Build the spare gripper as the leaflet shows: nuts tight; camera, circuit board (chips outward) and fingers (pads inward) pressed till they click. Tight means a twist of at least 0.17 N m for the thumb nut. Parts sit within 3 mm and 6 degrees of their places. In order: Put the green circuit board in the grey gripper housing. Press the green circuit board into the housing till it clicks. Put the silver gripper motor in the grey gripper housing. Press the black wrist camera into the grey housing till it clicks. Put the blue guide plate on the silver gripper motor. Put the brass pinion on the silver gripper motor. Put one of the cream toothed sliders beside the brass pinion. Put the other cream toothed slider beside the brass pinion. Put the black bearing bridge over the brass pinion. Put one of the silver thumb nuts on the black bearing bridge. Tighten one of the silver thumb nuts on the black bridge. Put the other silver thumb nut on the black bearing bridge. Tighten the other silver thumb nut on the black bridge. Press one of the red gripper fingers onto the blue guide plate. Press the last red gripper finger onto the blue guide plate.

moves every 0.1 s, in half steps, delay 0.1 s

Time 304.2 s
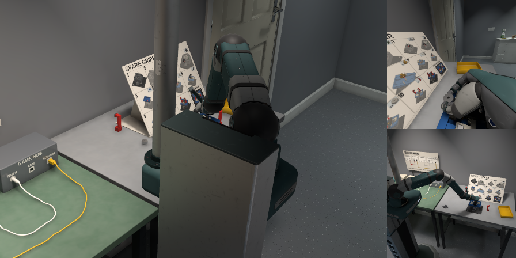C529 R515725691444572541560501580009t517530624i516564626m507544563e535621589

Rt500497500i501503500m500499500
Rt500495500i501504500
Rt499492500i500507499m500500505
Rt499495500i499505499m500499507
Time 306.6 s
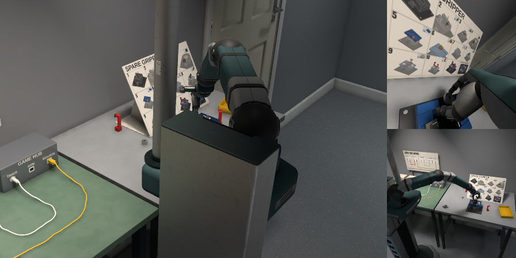C529 R515725691497600500491500600020t515522624i516572625m507543574e533624589

R496498499505470479500
R496500499505470479500
R496500497507470479500
R496500497509470479500
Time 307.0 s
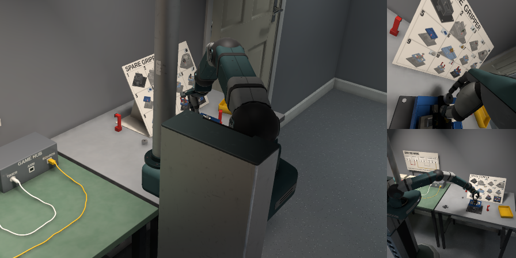C529 R515725691513599504468500595020t515522624i516572625m507543574e532624589

R495500495511470479500
R497500495512470477500
R497502495514472478500
R497502495513472480500
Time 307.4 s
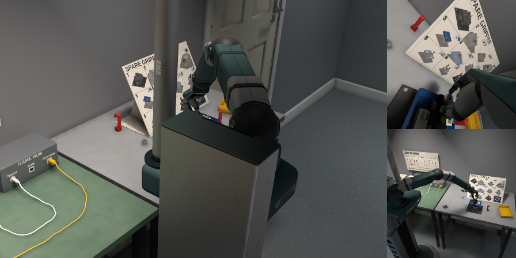C529 R514725691526595516448499586020t515522624i516572625m507543574e531622589

R499502496515474480500
R499500496517476480500
R499502496512484488500
hold
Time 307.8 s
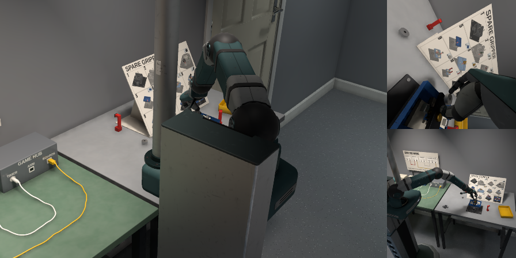C529 R514725691535588532433499574020t515522624i516572625m507543574e530620588

hold
R502500500t500504500i499497500
hold
Ri500497500
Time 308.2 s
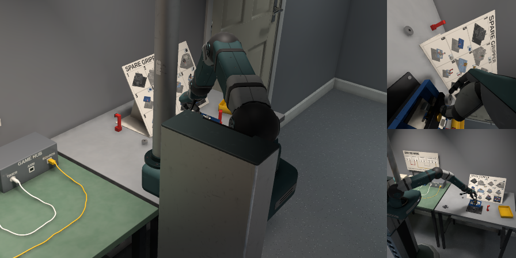C529 R514725691536587535431499572020t515523624i515571625m507543574e529620588

Rt500503500i500496500
Ri500496500
Rt500503500i500496500
Rt500503500i500496500
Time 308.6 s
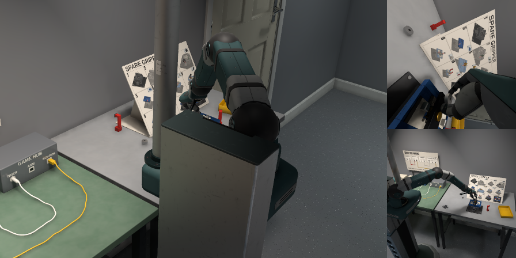C529 R514725691536587535431499573013t515527624i515567625m507543574e530620588

Ri500501500
Rt500503500
Rt499500500i500497500
Rt500504499i501493499m500500499
Rt501507498i502489498m500500497
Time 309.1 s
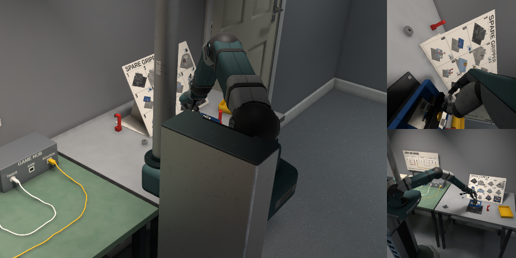C529 R514725691536587535431499573010t515530624i515567626m507543574e530620588

R500500500498502502500t501508498i502489497
R502498500493510509500t500509498i501489497m500500497
R502498502485520516500m500500497
R504498503483526520500t501509498m500500497
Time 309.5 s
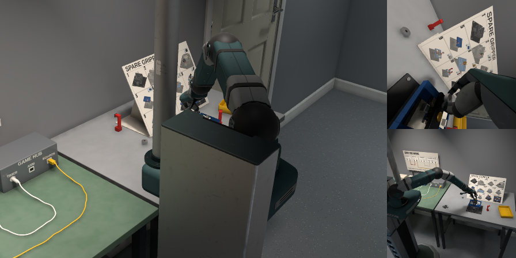C529 R514725691534589530435499576008t515531624i515565625m507543571e530620588

R504498503484528522500m500500497
R504498503486528522500m500500497
R506498503487528520500
R506498503489530521500m500500497
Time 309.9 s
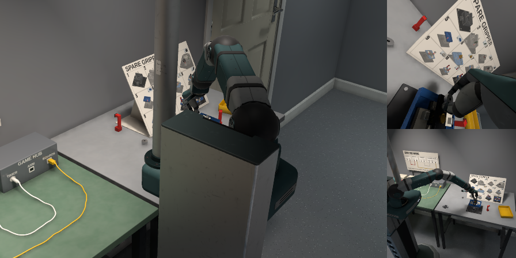C529 R514725691524596514451500587008t514531624i515564625m507544567e531622589

R506498503490530523500
R506498501493530521500
R506500501493530521500m500501498
R506500501495532521500
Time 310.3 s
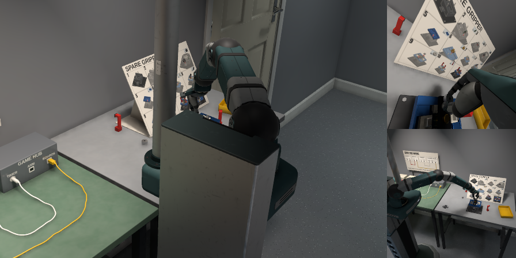C529 R514725691511599503471500596008t515531624i515565625m507544564e532624589

R506500499497532522500
R506500499497532522500
R506500499499532522500
R507500497501530522500
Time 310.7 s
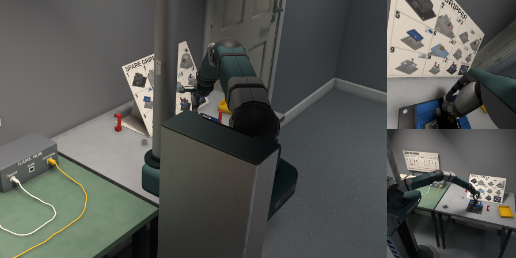C529 R515725691495600500494500600008t515531624i515565625m507545563e533624590

R507500497501530522500
R507500497501530522500
R507502497503530523500
R505502497505530523500
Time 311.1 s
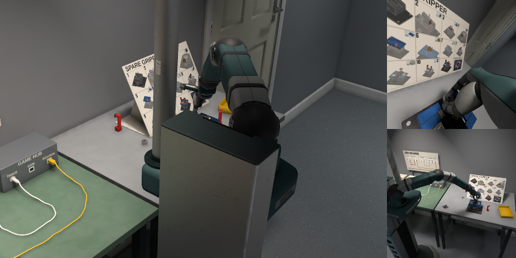C529 R515725691479598503515500599008t515531624i515565625m507545563e534623589

R505502495506528525500
R505502495509528524500
R505502495509526524500
R505502495510526526500
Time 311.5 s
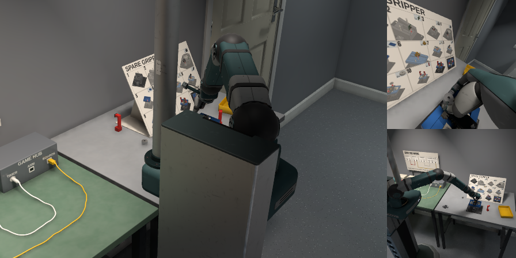C529 R515725691464592514535500594008t515531624i515565625m507545563e535620589

R505502493512526526500
R505502493514524526500
R505504493514522524500
R503504492516520525500
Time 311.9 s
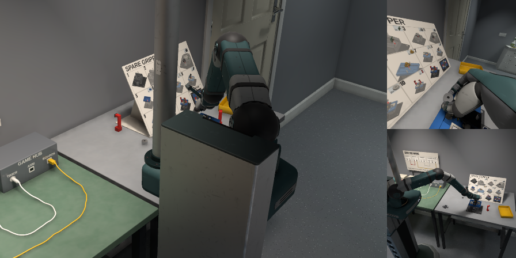C529 R515725691451582529551500586008t515531624i515565625m507545563e535619589

R503504492516518525500
R503502494512512516500
hold
hold
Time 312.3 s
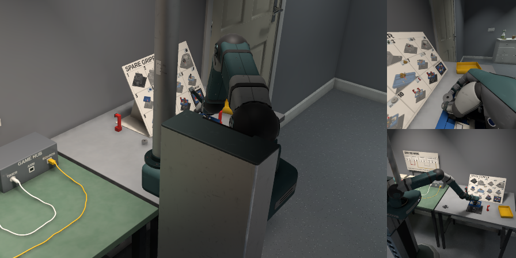C529 R516725691444572542560501580008t516531624i515565625m507545563e535621589

R500500498t500506498i501492498
Rt500502499i500497499
Rt500499500i500501500
Rt500497500i500503500
Rt500495500i500505500
R500500500500500500500t500492500i500506500m500499505
Ri500504500m500499506
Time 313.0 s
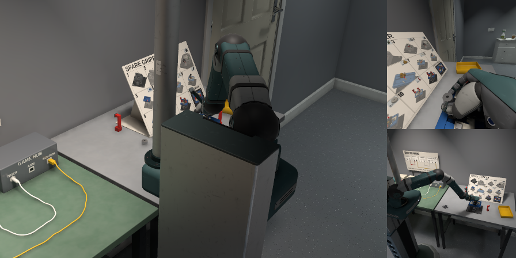C529 R516725690444572541560501580013t515529624i515568625m507545563e535621589

Ri500501500m499501507
R500498500498498498500m499500506
R500496502492492489500m500500505
R499494504487486480500
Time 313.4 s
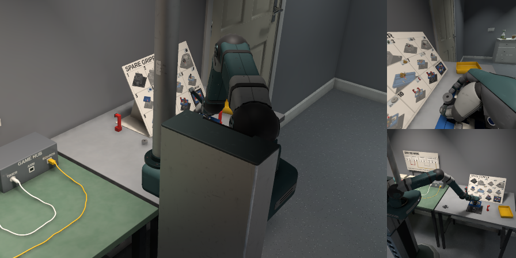C529 R516725690444572541560501580021t515522624i515572625m506544570e535621589

R497492504484480475500m500500502
R497494504484478473500
R497496504486476474500
R497498504488476476500
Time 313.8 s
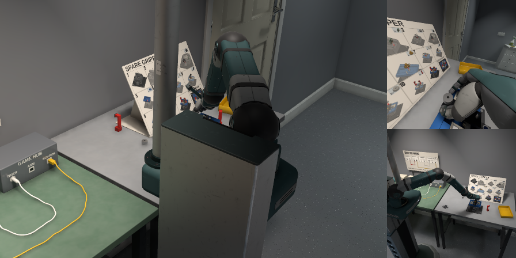C529 R515725691453584526549500587020t515522624i515572625m506543574e535619589

R497496504488476476500
R497496504490474476500
R495498503492472474500
R496500501494472475500
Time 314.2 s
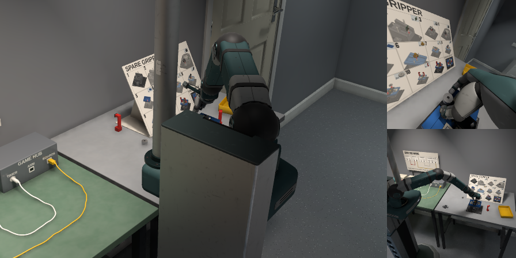C529 R515724691466593512533500594020t515522624i515572625m506543574e535620589

R496498501495470477500
R495496503497470477500
R495498503497470477500
R494500501497472479500i500499500
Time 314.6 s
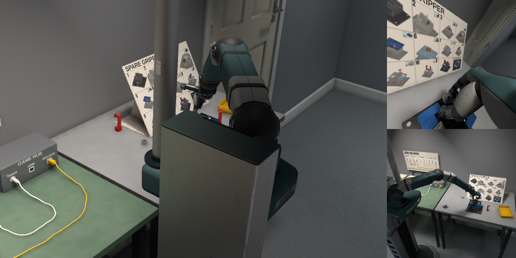C529 R515724691481598502512500599020t515522624i515572625m506543574e534622589

R484500500500480486500t500504500i501494499
R476496498501490494500t499502501i500498500
R482498483500496500500t500505500i501494499
R492498472t500499500i500501500
